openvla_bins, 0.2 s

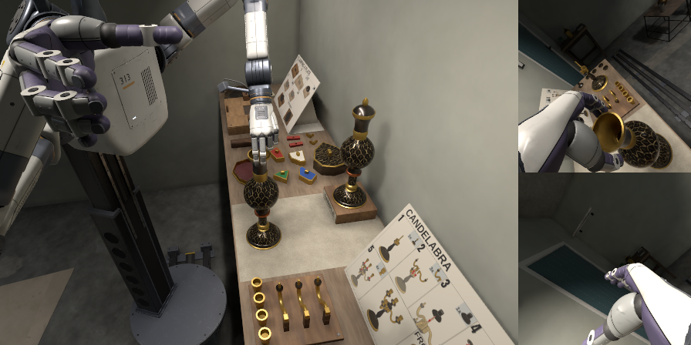R -101 -92 258, 96 12 -27, -29 60 -74, 96, tips 15 -12 123, 21 106 124, 4 106 125, -13 107 122, -28 104 102. L -1 -56 930, 5 79 61, -6 -61 79, 71, tips 15 -4 124, 23 -90 126, 6 -90 125, -10 -40 66, -22 -39 59. Base. Camera 884, -5 -79 -62

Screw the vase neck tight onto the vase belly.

128 128 128 128 128 128 255 128 128 128 128 128 128 128 128 128 128 128 128 128 128 128 126 128 129 127 109 114 190 128 128 128 128 128 128 128 128 128 128 128 128 128 128 128 128 128 128
